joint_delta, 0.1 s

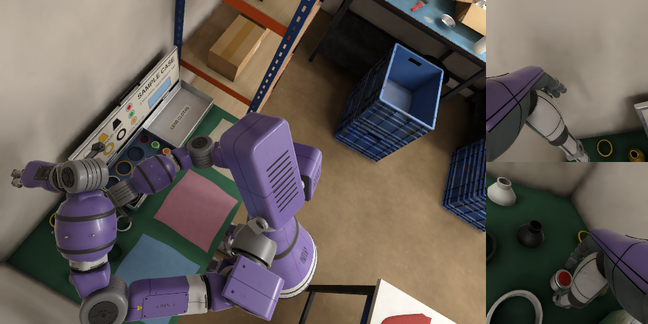R joints 88 -2 -79 65 45 -55 27, 552 181 25, 0 0 -100, 73 68 0, 27, tips 15 17 125, 15 76 126, 7 43 74, -10 40 66. L joints 119 37 -64 92 -129 100 -121, 614 189 372, 14 4 -99, -94 -29 -15, 96, tips 15 12 123, 21 -106 124, 4 -106 125, -13 -107 122. Torso joints 441. Base. Camera 232 272 1175, -3 -45 -89, -87 -43 25

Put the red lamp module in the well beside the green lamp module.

R500500500499500500500492t500506500i500495500m500500500r500500500 B500500500
